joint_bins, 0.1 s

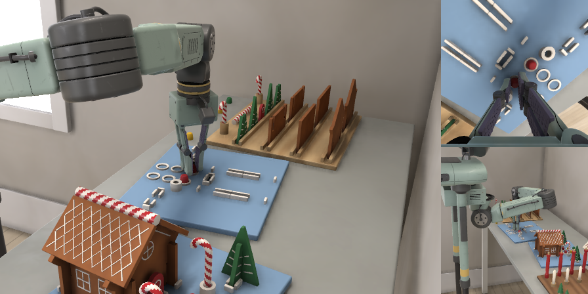R joints 18 105 -92 121 -78 81 147, 528 282 36, 0 0 -100, -71 -71 0, 13. Torso joints 618. Base. Camera 910 -547 474, -33 85 -40, 93 38 3

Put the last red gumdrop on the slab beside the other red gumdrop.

128 128 128 128 128 128 128 50 128 128 128 128
